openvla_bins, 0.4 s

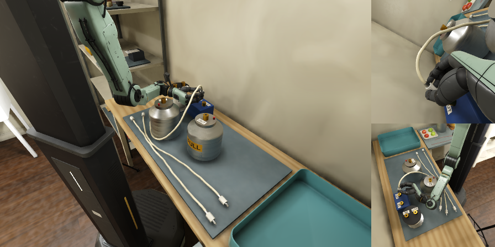R 87 -181 1059, 97 -18 14, 23 73 -65, 16, tips 19 37 148, 31 73 149, 8 71 150, -14 51 67. Base. Camera 712, -2 -79 -61

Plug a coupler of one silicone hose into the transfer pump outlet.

140 139 144 88 118 136 3 127 129 128 128 128 128 128 128 128 128 128 128 128 128 128
